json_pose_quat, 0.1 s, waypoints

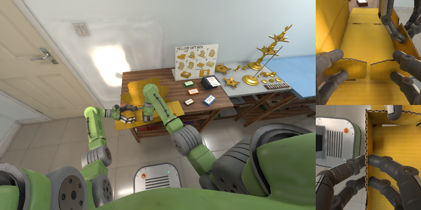R 452 21 844, -19 19 -96, 98 14 -17, 0, tips 18 -7 146, 18 6 146, -18 6 145, -18 -7 145. L 516 117 841, 8 -91 -41, -100 -9 1, 70, tips 19 42 147, 18 -44 147, -18 -39 147, -18 43 147. Base. Head -8 55. Camera 103 -9 1516, 57 -8 -82, -14 -99 0
{"right": {"position": [0.452, 0.021, 0.844], "rotation": [0.135, -0.657, -0.742, -0.006], "gripper": 0.000, "thumb": [0.018, -0.007, 0.146], "index": [0.018, 0.006, 0.146], "middle": [-0.018, 0.006, 0.145], "ring": [-0.018, -0.007, 0.145]}, "left": {"position": [0.516, 0.117, 0.841], "rotation": [0.369, 0.622, -0.565, 0.397], "gripper": 0.070, "thumb": [0.019, 0.042, 0.147], "index": [0.018, -0.044, 0.147], "middle": [-0.018, -0.039, 0.147], "ring": [-0.018, 0.043, 0.147]}, "base": [0.000, 0.000, 0.000], "head": [-0.141, 0.959]}

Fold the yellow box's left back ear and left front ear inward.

{"right": {"position": [0.462, 0.026, 0.845], "rotation": [0.137, -0.686, -0.715, -0.013], "thumb": [0.018, 0.015, 0.134], "index": [0.018, -0.027, 0.124], "middle": [-0.018, -0.020, 0.129], "ring": [-0.018, 0.022, 0.127]}, "left": {"position": [0.533, 0.114, 0.839], "rotation": [0.376, 0.614, -0.573, 0.392], "gripper": 0.073, "thumb": [0.019, 0.043, 0.147], "index": [0.018, -0.047, 0.146], "middle": [-0.018, -0.042, 0.147], "ring": [-0.018, 0.041, 0.147]}, "head": [-0.145, 0.960]}
